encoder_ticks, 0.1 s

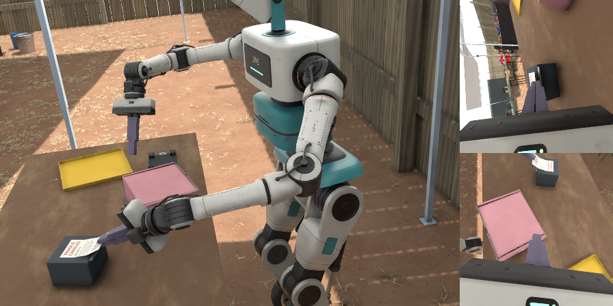R joints 75 45 -71 99 -95 67 -8, 548 -108 960, 27 46 -85, 86 -51 0, 0. L joints 48 46 -48 64 -67 39 -144, 697 270 901, 66 -60 -45, -41 21 -89, 0. Torso joints 366. Base. Camera 706 1440 1633, -27 -86 -42, -94 34 -9
2897,2556,1236,3169,967,2813,1952,0,2597,2571,1498,2778,1288,2487,409,0,366,0,0,2048

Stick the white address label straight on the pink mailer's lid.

2897,2556,1236,3169,967,2812,1951,0,2679,2594,1418,2794,1246,2519,525,0,367,0,0,2048
